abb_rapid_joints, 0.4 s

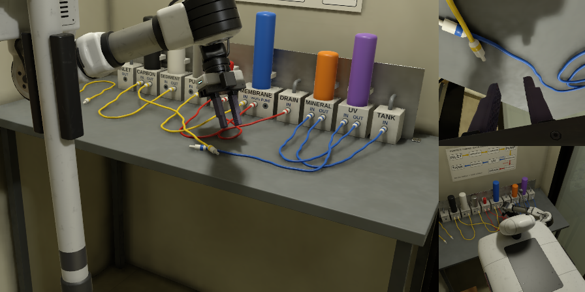R joints 79 112 -96 121 94 -102 155, 584 -235 82, -22 -45 -86, 89 -45 0, 30. Torso joints 591. Base. Camera -471 -809 479, 81 46 -36, 51 -86 4
MoveAbsJ [79.2,112.1,-95.7,120.5,93.9,-101.7,155.1], vmax, fine, tool0;
g_MoveTo 30.4;
Set_torso [590.6];
Set_base [0.0,0.0,0.0];

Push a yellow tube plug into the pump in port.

MoveAbsJ [79.3,112.1,-95.7,120.6,93.9,-101.6,155.1], vmax, fine, tool0;
Set_base [0.0,17.4,0.0];
